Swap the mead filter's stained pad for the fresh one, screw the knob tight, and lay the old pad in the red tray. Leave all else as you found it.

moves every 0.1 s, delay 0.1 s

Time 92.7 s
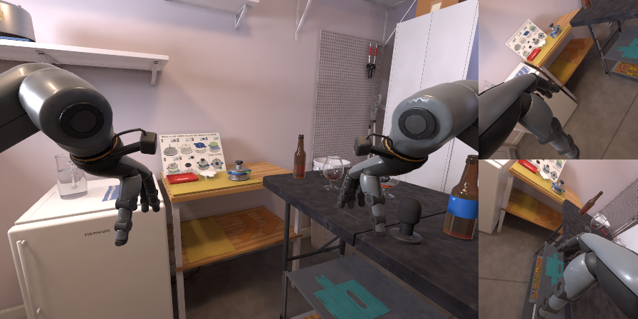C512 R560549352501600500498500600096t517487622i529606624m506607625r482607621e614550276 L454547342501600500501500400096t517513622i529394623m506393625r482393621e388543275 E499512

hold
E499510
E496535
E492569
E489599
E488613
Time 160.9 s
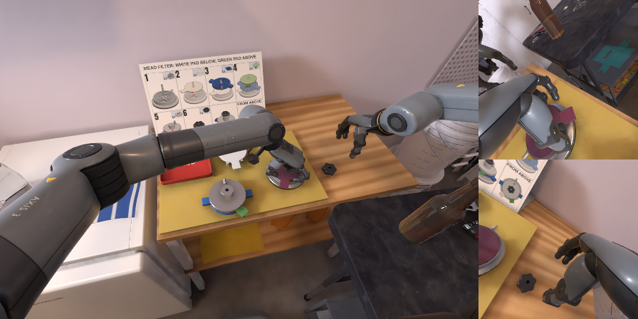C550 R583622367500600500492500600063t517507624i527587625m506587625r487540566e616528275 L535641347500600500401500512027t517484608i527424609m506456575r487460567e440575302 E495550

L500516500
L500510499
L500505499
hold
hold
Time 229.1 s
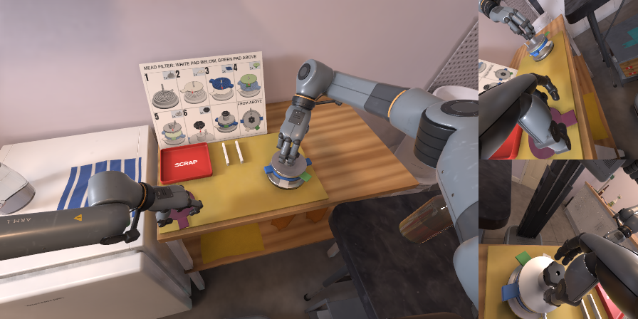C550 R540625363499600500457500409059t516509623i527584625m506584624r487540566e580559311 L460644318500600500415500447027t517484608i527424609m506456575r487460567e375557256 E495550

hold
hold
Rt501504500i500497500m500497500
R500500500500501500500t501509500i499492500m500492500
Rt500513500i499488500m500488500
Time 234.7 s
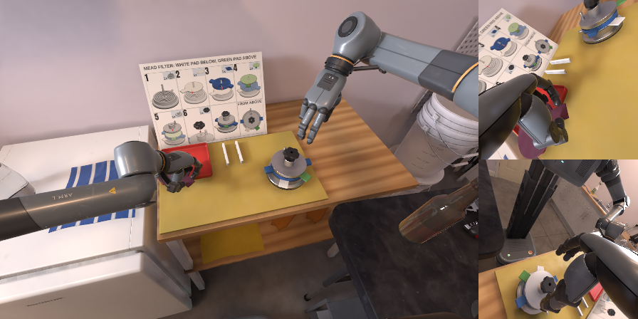C550 R551598361500600500433500426083t516497623i528597625m506597625r487540566e596546303 L462638352500600499466499406012t517474608i525436610m506456566r487457558e384571269 E495550

L505501547501472501500
L505501545501474500500
L504501535501480501500m500499498
L502501523501486501500
L501500511502493500500
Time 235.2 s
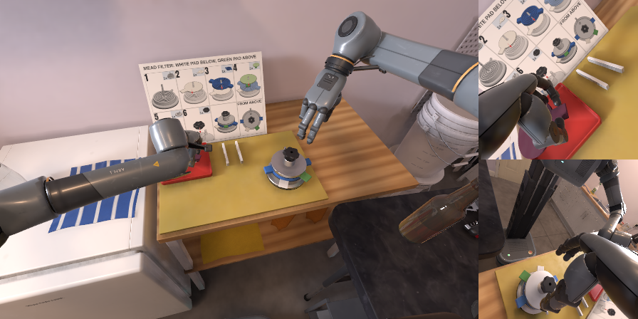C550 R551598361500600500433500426083t516497623i528597625m506597625r487540566e596546303 L464638370500600499503499400012t517474608i525436610m506455563r487458557e398580282 E495550

L500500503501498500500
hold
hold
L501505500
L501510501
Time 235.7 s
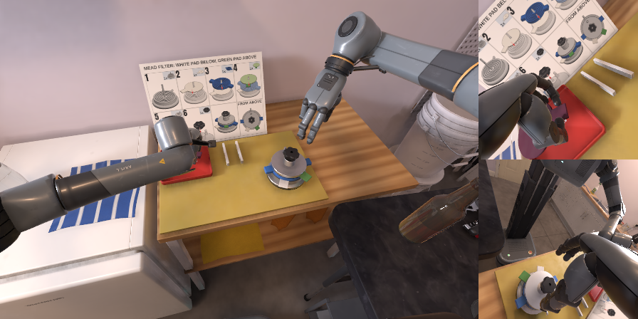C550 R551598361500600500433500426083t516497623i528597625m506597625r487540566e596546303 L464640371500600499504499400012t517474608i525436610m506455563r487458557e400581283 E495550

L501517501
L500521501501501500500
L500521500
L500517500e503504500
L501511500
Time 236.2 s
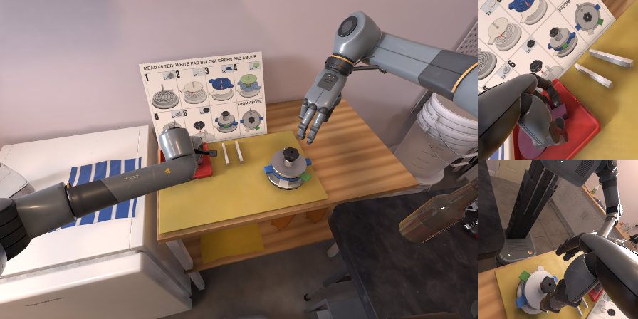C550 R551598361500600500433500426083t516497623i528597625m506597625r487540566e596546303 L464650371500600500503500400012t517474608i525436610m506455563r487458557e402584282 E495550

L501506500
L500503499
hold
hold
hold
L500500500t501493498i499508496
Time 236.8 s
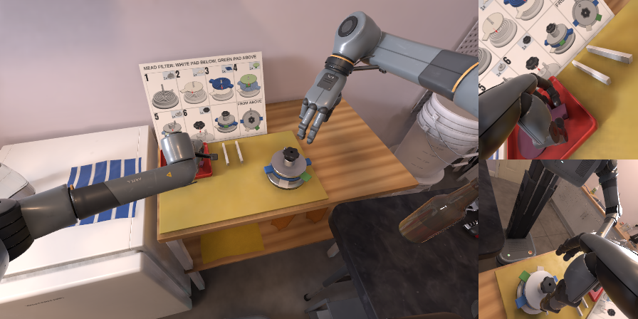C550 R551598361500600500433500426083t516497623i528597625m506597625r487540566e596546303 L464651371500600500503500400012t517474608i525436610m506455563r487458557e402585282 E495550

L500500500500499500500t501498499i500503499
Lt500501500i500499500
L500499500500499500500t500502500i500498500
L500494500t499503500i500497500
L500487499t500505500i501493500m500501503r500501503
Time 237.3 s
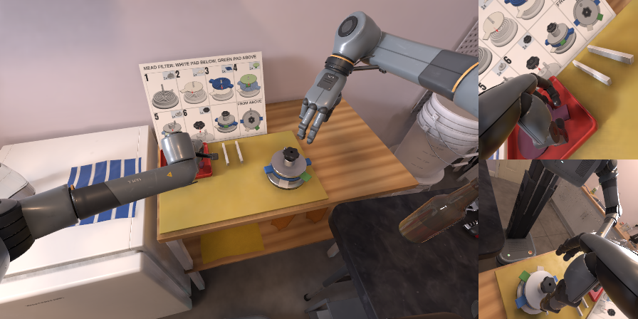C550 R551598361500600500433500426083t516497623i528597625m506597625r487540566e596546303 L464649371500600500505500400016t517476608i526434610m506455563r487458557e402585282 E495550

L500478497t500509500i501489499m500502507r500501505
L500472493m500502507r500502506
L501470482500502500500t501504499m500501507r500501505
L502473470499504500500m500499505r500501504
L502476461499505500500m500499504r500500503e478486485
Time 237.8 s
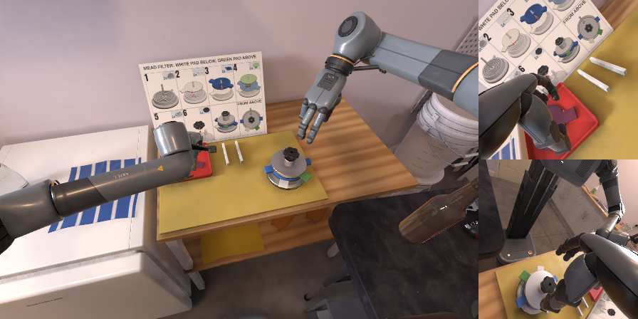C550 R551598361500600500433500426083t516497623i528597625m506597625r487540566e596546303 L465636364500600500502500400027t517484608i527424609m506457573r487460565e396580279 E495550

L502477455500506500500e477485482
L502477453500506500500e478486480
L502477453499506500500
L502478454499506500500
L502479457499506500500
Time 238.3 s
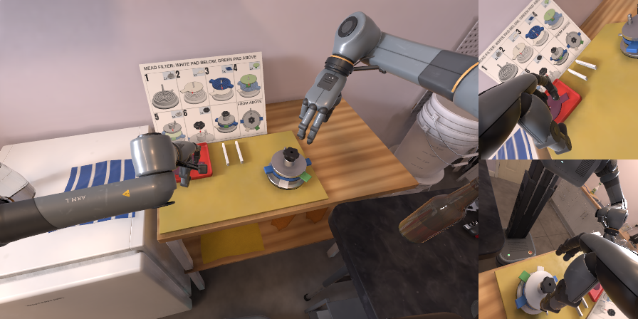C550 R551598361500600500433500426083t516497623i528597625m506597625r487540566e596546303 L466624339500600501491501400028t518484607i527424609m506456575r487460566e384573268 E495550

L502483466499504501500
L502489477499503501500
L501495489499502500500
L500499497
R500500500
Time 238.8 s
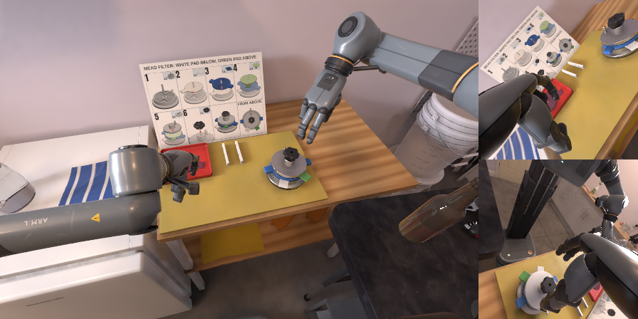C550 R551598361500600500433500426083t516497623i528597625m506597625r487540566e596546303 L466618328500600500486500401028t518484607i527424609m506456575r487460566e380569263 E495550

hold
hold
hold
hold
hold
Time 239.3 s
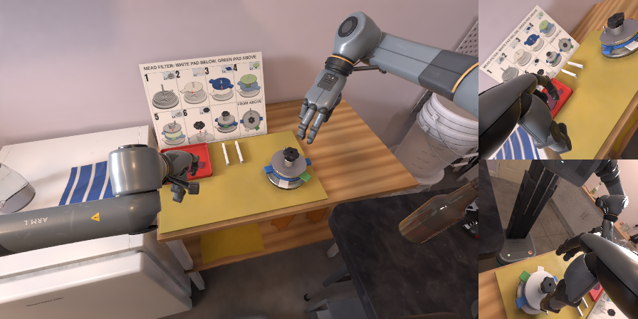C550 R551598361500600500433500426083t516497623i528597625m506597625r487540566e596546303 L466618328500600500486500401028t518484607i527424609m506456575r487460566e380569264 E495550

hold
hold
hold
hold
hold
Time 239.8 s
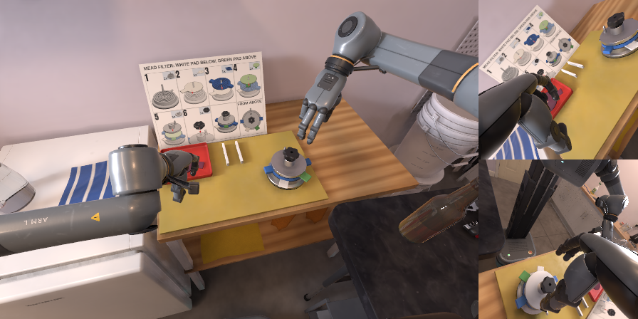C550 R551598361500600500433500426083t516497623i528597625m506597625r487540566e596546303 L466618328500600500486500401028t518484607i527424609m506456575r487460566e380569263 E495550

done
